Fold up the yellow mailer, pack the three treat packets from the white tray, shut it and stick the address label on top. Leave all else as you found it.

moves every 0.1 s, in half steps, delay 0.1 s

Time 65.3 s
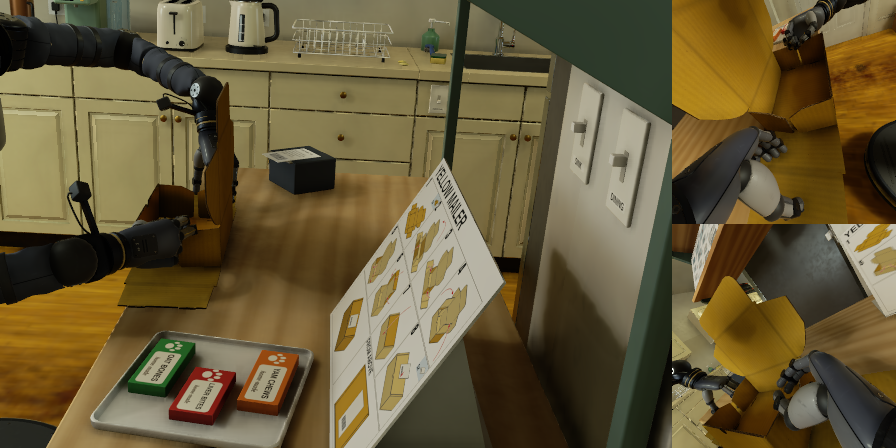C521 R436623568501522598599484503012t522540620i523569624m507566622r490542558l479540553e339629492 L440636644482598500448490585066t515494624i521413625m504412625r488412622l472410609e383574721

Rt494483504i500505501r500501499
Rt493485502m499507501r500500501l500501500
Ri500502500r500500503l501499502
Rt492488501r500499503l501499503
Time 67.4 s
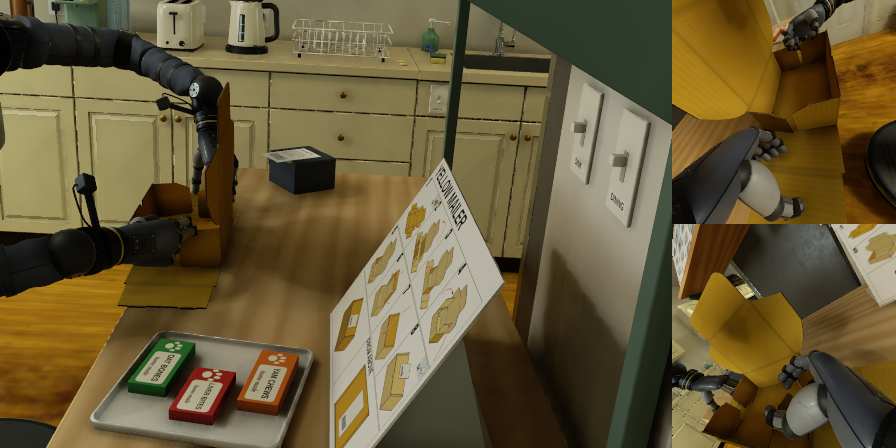C521 R435623568498522597600496503036t524522623i523577625m509570624r490541565l478539558e341625487 L440636645482598500448490585066t515494624i521413625m503411625r488412622l472410609e383574721

R514530503500498500500
R514530503499500498500
R514532503499500498500
R513532501500498500500
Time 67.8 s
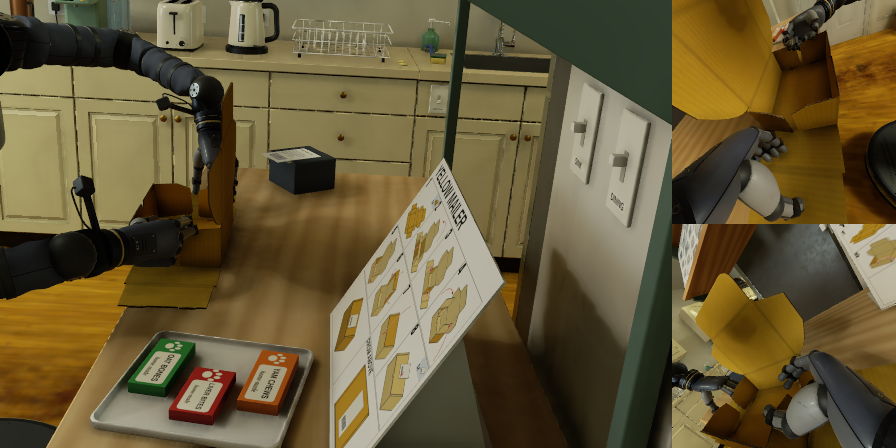C521 R436623569500522597600491502036t525522623i523577625m509570623r490541565l478539558e341626489 L440636645482598500447490585066t515494624i521413625m504412625r488412622l472410609e383574721

R511532502
Lm499502502
hold
hold
Le502516496
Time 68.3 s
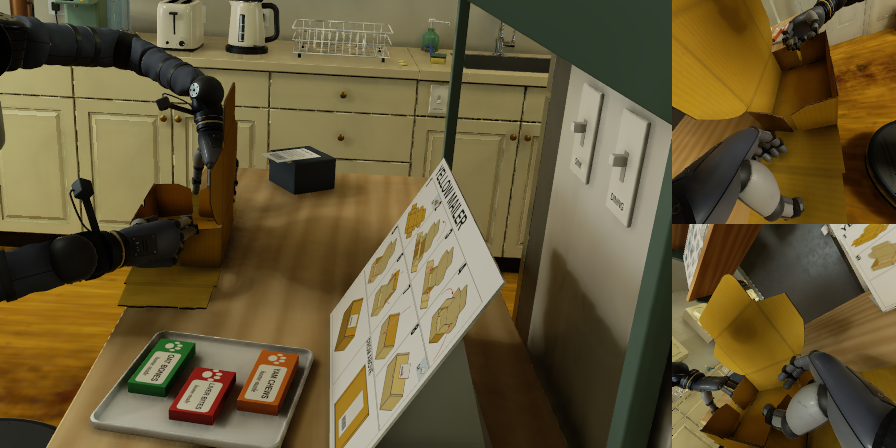C521 R436623568500522598599489502036t526523623i523577625m509570623r490541565l478539558e340627490 L440636645482598500447490585066t515494624i521413625m504412625r488412622l472410609e383574721

Lm499502502e498536494
Lm500503502e494550492
Le495552489
Le494554487
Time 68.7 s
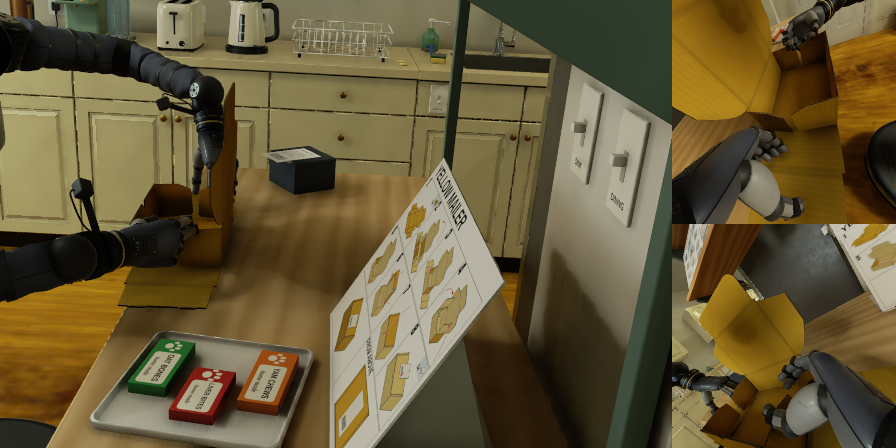C521 R436623569500522598599489502036t526523623i523577625m509570623r490541565l478539558e340627490 L440636645482598500448490585066t515494624i521413625m504412625r488412622l472410609e381582720

Le494550487
Le494552484
Le494556480
Lm499504502e493558476
